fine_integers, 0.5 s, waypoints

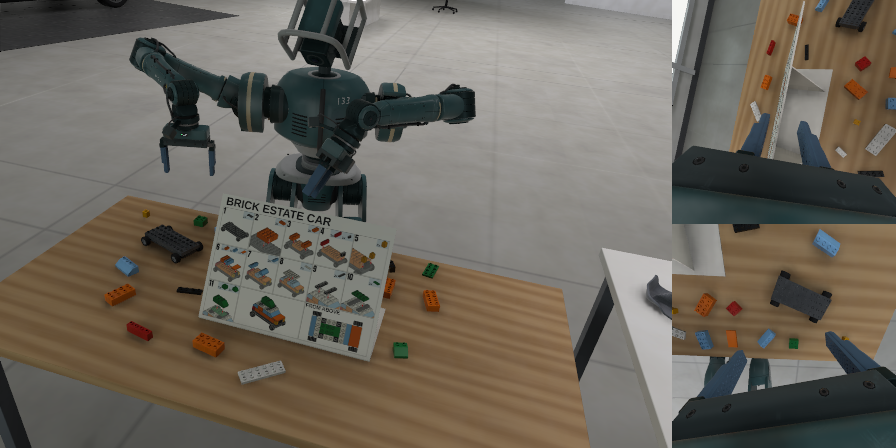R 334 -346 238, 0 0 -100, 0 -100 0, 110. L 543 -10 303, 33 -50 -80, -83 24 -50, 40. Base. Camera 1586 11 828, -86 4 -50, 0 100 7
33356,-34563,23765,-31411,-15,0,11000,54345,-969,30284,16537,-24727,9992,3966,0,0,0

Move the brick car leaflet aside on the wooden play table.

33359,-34563,23765,-31412,-14,1,11000,56837,-1714,25866,16549,-24722,9981,3966,0,0,0
